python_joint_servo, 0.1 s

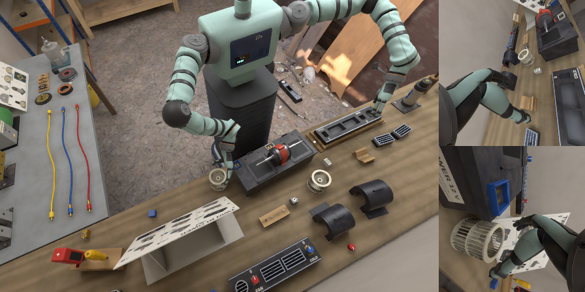R joints 83 51 -126 122 61 -112 133, 392 -314 105, 3 -70 -72, 100 4 0, 81, tips 13 -14 101, 18 93 102, 3 94 103. L joints 62 90 -72 95 138 -51 -34, 472 381 241, 0 0 -100, -64 77 0, 70, tips 12 2 105, 18 -81 105, 3 -81 105. Torso joints 336. Base. Camera 810 -424 992, -52 16 -84, 41 91 -8
right.servo_j([1.450, 0.898, -2.196, 2.121, 1.062, -1.959, 2.317])
right.gripper.move(0.081)
right.move_thumb(0.013, -0.014, 0.101)
right.move_index(0.018, 0.093, 0.102)
right.move_middle(0.003, 0.094, 0.103)
left.servo_j([1.077, 1.576, -1.263, 1.653, 2.403, -0.891, -0.590])
left.gripper.move(0.070)
left.move_thumb(0.012, 0.002, 0.105)
left.move_index(0.018, -0.081, 0.105)
left.move_middle(0.003, -0.081, 0.105)
torso.move(0.336)
base.move(0.000, 0.000, 0.000)

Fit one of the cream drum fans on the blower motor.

right.servo_j([1.431, 0.898, -2.188, 2.109, 1.067, -1.981, 2.323])
right.move_middle(0.003, 0.094, 0.102)
left.servo_j([1.075, 1.575, -1.263, 1.652, 2.403, -0.889, -0.592])
torso.move(0.337)
